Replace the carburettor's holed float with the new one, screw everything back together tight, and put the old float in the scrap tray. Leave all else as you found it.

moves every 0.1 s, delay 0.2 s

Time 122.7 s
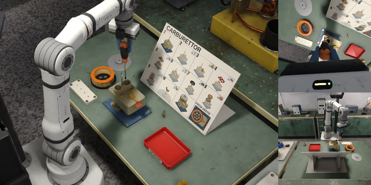C547 R485750548500600500587500451031e437690468

R500500498500562499500
R499499497500563499500
R499499498500562500500
R499500499500562500500
R499500499500558500500
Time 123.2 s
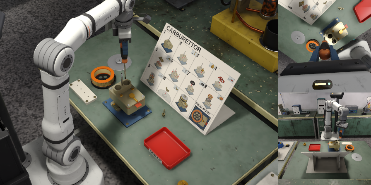C547 R485750546500600500498500400031e437690467

R499503499500539500500
R500506499500513500500
R500505500500479500500
R501502501500453500500
R501502502499439500500
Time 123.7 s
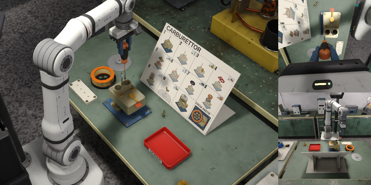C547 R485751546500600500429500429031e436689467

R502502502499436500500
R501502502500435500500
R501502501500435500500
R500502502500435500500
R500502502500435500500
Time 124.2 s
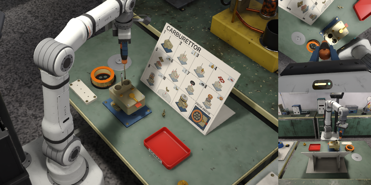C547 R485751547500600500516500401031e437690467

R500502502500435500500
R499502502500435500500
R499502501500436500500
R499502501500436500500
R499502500501435500500
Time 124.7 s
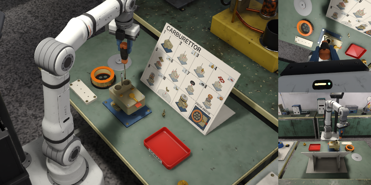C547 R484751548499600500595501470031e437690468

R498502500501435500500
R498502500501435500500
R498502500500435500500
R499502499500435500500
R499502499501435500500
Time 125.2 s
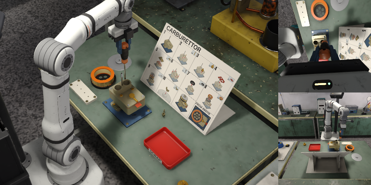C547 R484751547500600500571500571031e437690468

R499502498501435501500
R500502499500439501500
R500502499500460500500
R500502500500483500500
hold
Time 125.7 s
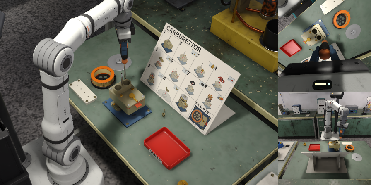C547 R483751547500600500470500595031e436689467

R500502500500499500500
hold
R500500500500500500500
R500496501500502500500
R500492501500515500500
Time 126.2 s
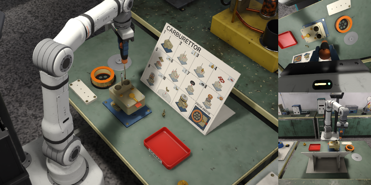C547 R483751547500600500456500590031e436689467

R499488500500537500500
R499488499500553499500
R499488499500559499500
R499488499500560500500
R499488499500560500500
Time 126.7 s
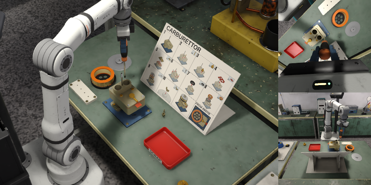C547 R483748547500600500498500600031e436689467

R498488498500560500500
R496489497499560499500
R495489496499560499500
R495490496500560500500
R494492495500561500500
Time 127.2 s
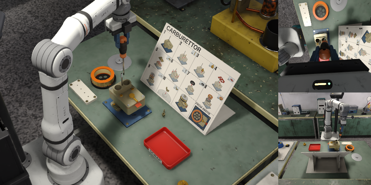C547 R482742546500600500585500553031e435689466

R493495493500561500500
R491497493500560500500
R491499492500560500500
R491501492500560500500
R491503493499560500500
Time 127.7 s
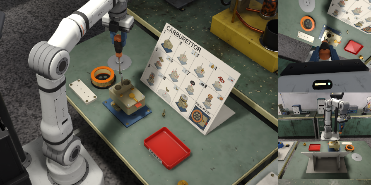C547 R479739543500600500588500453031e433689462

R491503493499560499500
R492505493500561499500
R493506493500561499500
R493506494500560500500
R493507494500560500500
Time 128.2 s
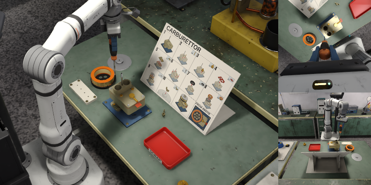C547 R475740539500600500504500400031e431689458

R493508494500560500500
R493508494500561499500
R494508495500560499500
R494509495500559500500
R495511495500556500500
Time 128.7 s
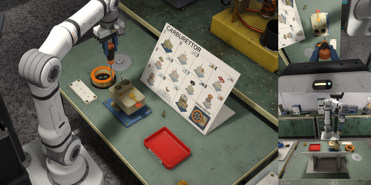C547 R471744536500600500416500446031e429689454

R496510497500543500500
R498505499500522499500
hold
R500499500500501500500
R500500500
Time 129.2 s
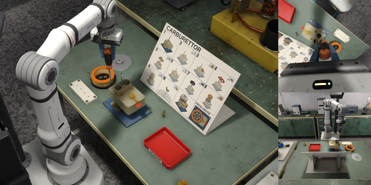C547 R469749534500600500403500523031e427689451

hold
hold
R500504499
R500509498
R500511498
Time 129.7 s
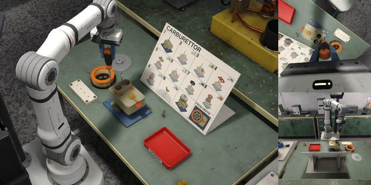C547 R469748534500600500403500524031e427689451

R500510499500496500500
R500506500500475500500
R501503500500452500500
R502503501499438501500
R502503501499435501500
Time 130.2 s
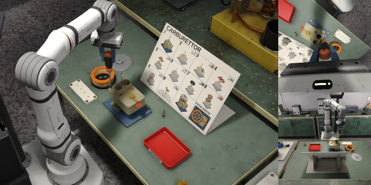C547 R469752534500600501401500512031e427689451

R502503501500435501500
R501503501500435501500
R501502502500434501500
R500502502500434500500
R500502502500435501500
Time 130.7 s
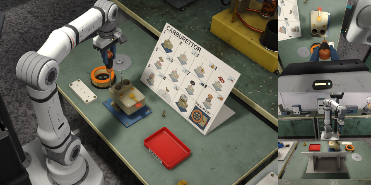C547 R470752534500600500443500418031e427689452

R500502502500435501500
R499502502500435501500
R498502502500435501500
R498502501500435500500
R498502501500434501500
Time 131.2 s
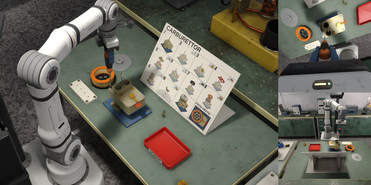C547 R470752535500600500550500413031e428689453

R498502500500435501500
R498502500500435501500
R498502500500435501500
R498502499500435501500
R498502499500435501500
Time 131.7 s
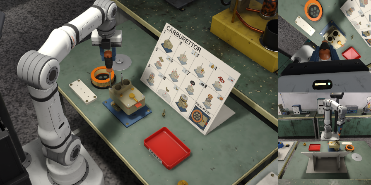C547 R469752536500600500600500507031e428689452

R498502499500434501500
R499502498500434501500
R499502498500435501500
R500502498500435501500
R500502498500435501500
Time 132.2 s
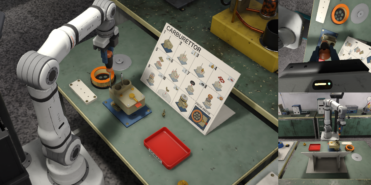C547 R468752535500600500536500593031e428689452

R501502498500435501500
R501502498500439501500
R500502499500460500500
R500502500500483500500
hold
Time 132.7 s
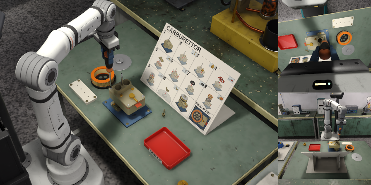C547 R469752534500600500434500575031e427689451

hold
R500499500
R500496500500504500500
R500495501500524500500
R499497501500546500500
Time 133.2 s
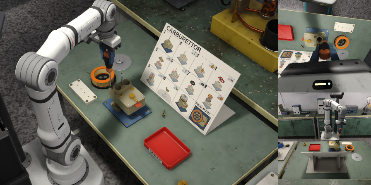C547 R468752534500600500423500564031e427689451

R499500502500559500500
R499500502500562500500
R500499502500562500500
R500499502499562500500
R501500501499562499500
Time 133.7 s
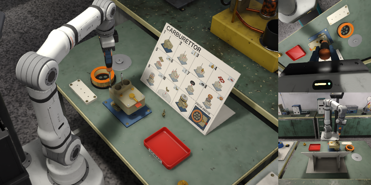C547 R468751535500600500486500599031e427689451

R501500501499563499500
R501500501500563499500
R502499501500562500500
R502500501500562500500
R502499500500562499500
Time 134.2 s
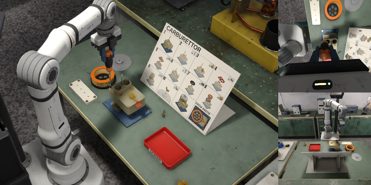C547 R468751535500600500581500559031e428689452

R501500500500562499500
R502499499500562499500
R502500499500563500500
R502499499500563500500
R501500499500562500500
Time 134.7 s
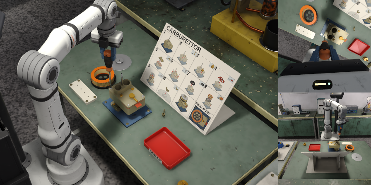C547 R469751536500600500591500458031e428689453

R500500498500562499500
R500500498500562499500
R500499498500563499500
R500499498500563500500
R499500498500559500500
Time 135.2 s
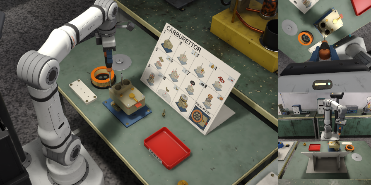C547 R470751535500600500505500400031e428689452

R499503499500538500500
R500506500500512500500
R500505501500479500500
R500502501500454500500
R500502502500440501500
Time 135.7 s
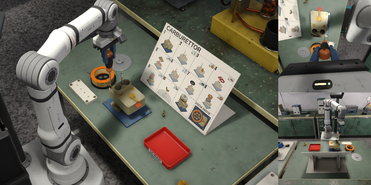C547 R470752534500600500435500424031e427689452

R501502502500437501500
R500502502500437501500
R499502502500437501500
R499502502500436501500
R499502501500436501500
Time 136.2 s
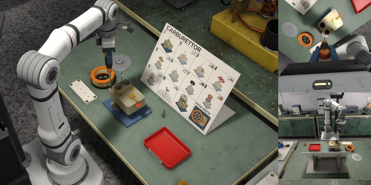C547 R470752535500600500521500402031e428689452

R498502501500436501500
R498502501500437500500
R498502501500437501500
R498502500500437501500
R498502499500436501500
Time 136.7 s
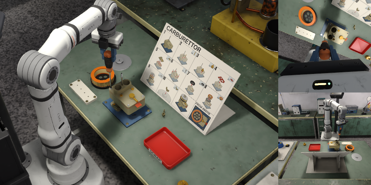C547 R469752536500600500596500473031e428689453

R498502499500436501500
R498502499500436501500
R499502499500437501500
R499502498500437501500
R499502498500437501500
